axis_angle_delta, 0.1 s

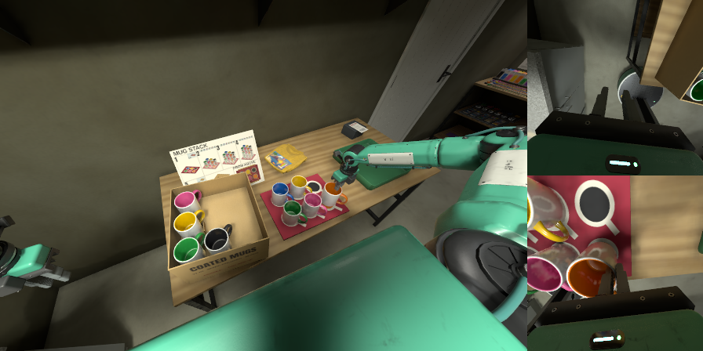R 481 -563 124, 1 0 -100, 12 -99 1, 6. L 408 403 311, 0 0 -100, 1 -100 0, 26. Base. Head -22 48. Camera 128 -31 799, 62 -25 -75, -37 -93 0

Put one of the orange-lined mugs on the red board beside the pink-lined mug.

right position: -0.1 0.0 -1.9; rotation: 0.92 -0.37 0.10 0.2; gripper: 0.0
left position: -0.1 0.0 0.0; rotation: -0.96 -0.26 0.05 0.1
base: 0.0 0.0 0.0
